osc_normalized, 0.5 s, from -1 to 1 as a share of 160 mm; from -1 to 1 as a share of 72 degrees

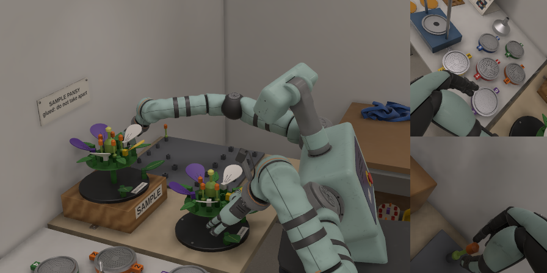R 809 -269 841, 0 0 -100, 98 -20 0, 14, tips 13 21 105, 13 58 106, 6 36 63. L 330 353 1038, 36 -80 -48, -52 -60 62, 81, tips 13 10 103, 18 -89 104, 3 -89 105. Base. Camera 119 1372 1680, 22 -89 -41, -97 -23 -3

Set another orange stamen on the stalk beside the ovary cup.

[-0.005, 0.004, 0.003, 0.000, 0.000, 0.000, 0.76, -0.001, 0.026, 0.000, 0.001, -0.025, 0.000, 0.000, 0.000, 0.000, 0.000, 0.000, 0.000, 0.000, 0.000, 0.000, -1.00, 0.000, 0.000, 0.000, 0.000, 0.000, 0.000, 0.000, 0.000, 0.000, 0.000, 0.000, 0.000]
